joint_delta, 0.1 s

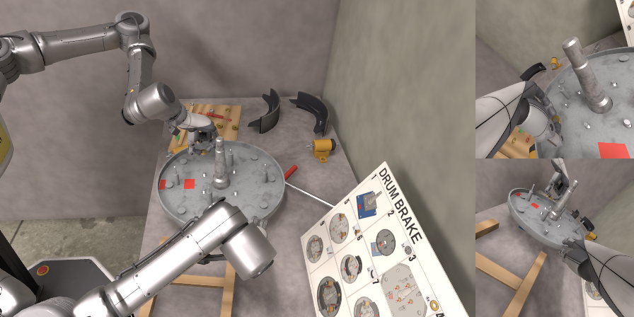R joints 53 38 -31 76 84 -81 -46, 729 -197 79, 0 1 -100, 18 98 1, 39, tips 31 105 101, 29 155 105, 5 166 110, -19 156 105. L joints 77 53 -85 123 47 -92 117, 627 158 125, 0 1 -100, -89 -45 0, 6, tips 17 -36 123, 18 -68 124, 7 -48 70, -11 -46 62. Torso joints 667. Base. Camera 683 -665 804, 4 76 -65, 100 -5 0

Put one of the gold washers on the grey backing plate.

R500499497498496500501499t500500500i500500500m500497503r500500501 L507460495485479533458494t500495498i501505498m500500501r500500500 T503 B500500500
